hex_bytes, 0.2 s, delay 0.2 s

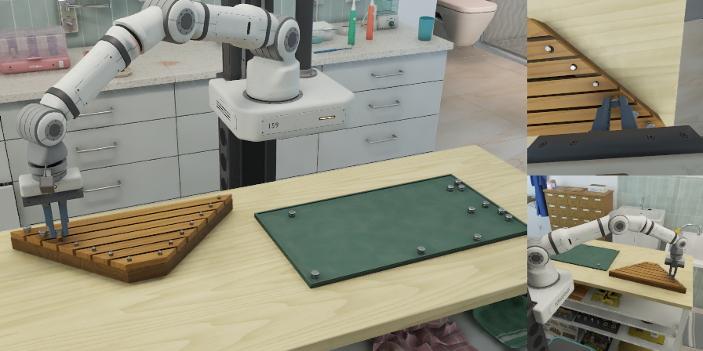R -404 675 1100, 0 100 0, -94 0 -35, 14. Base. Camera 746, 0 45 89, 100 -1 0

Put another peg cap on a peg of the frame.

8037F8806800800800FFE800800800
